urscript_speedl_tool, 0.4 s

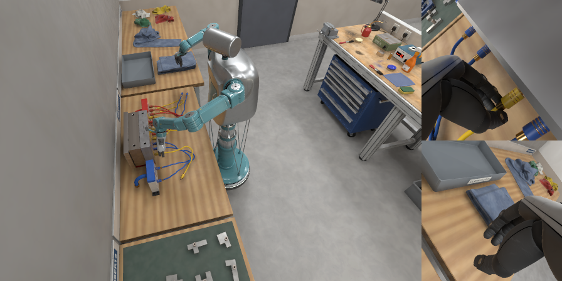R -280 1068 1743, 0 100 0, -56 0 83, 28, tips 15 26 124, 21 68 125, 4 68 125. L -354 1228 940, -15 98 12, -22 -15 96, 10, tips 15 -31 124, 21 -57 126, 4 -56 126. Base. Camera 1305, -2 76 65, 100 2 0

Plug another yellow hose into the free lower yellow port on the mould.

speedl(in_tool([0.000, 0.000, 0.000, 0.00, 0.00, 0.00]), a=5) # right
rq_move(181) # right
set_thumb([0.000, 0.000, 0.000]) # right
set_index([0.000, 0.000, 0.000]) # right
set_middle([0.000, 0.000, 0.000]) # right
speedl(in_tool([0.000, 0.000, 0.000, 0.00, 0.00, 0.00]), a=5) # left
rq_move(255) # left
set_thumb([0.010, -0.086, -0.035]) # left
set_index([-0.005, 0.051, -0.026]) # left
set_middle([0.000, 0.027, -0.014]) # left
set_base([0.000, 0.000, 0.000])
